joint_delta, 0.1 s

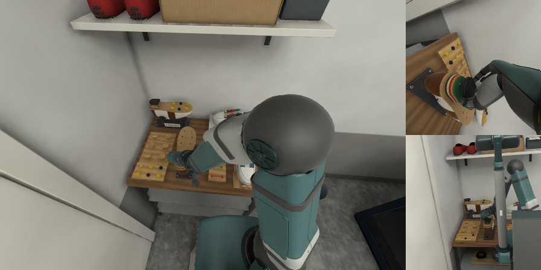R joints -45 16 140 -26 -53, 399 319 182, 61 -6 -79, 9 100 -1, 30, tips 15 16 124, 15 79 125, 6 45 63. Torso joints 652. Base. Head 5 50. Camera 17 180 813, 64 6 -77, 9 -100 0

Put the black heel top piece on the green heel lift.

R500512499489500485t501513498i501487498m500500500 B500500500 E500500
